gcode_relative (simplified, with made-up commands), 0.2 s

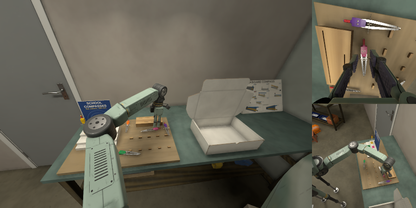R 711 -338 83, 3 9 -100, -96 29 0, 30. Base. Camera 233 -47 567, 73 -45 -51, -52 -85 0

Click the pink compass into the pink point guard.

G91 G1 X0.5 Y0.8 Z-13.2 A-0.4 B0.3 C0.4 S29.5
